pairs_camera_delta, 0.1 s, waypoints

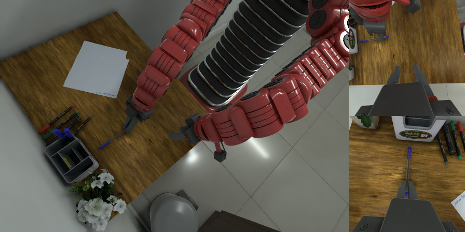R -166 41 637, -48 57 67, -65 -74 17, 6. L 11 54 584, -48 16 87, 72 -49 49, 35. Camera 1400, 15 -34 -93

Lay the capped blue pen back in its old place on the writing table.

R: position x=+0 y=+3 z=+5 rotation rx=+0.1 ry=-0.2 rz=-0.5 grip=-6 | L: position x=+0 y=+0 z=+1 rotation rx=+0.1 ry=+0.3 rz=+0.0
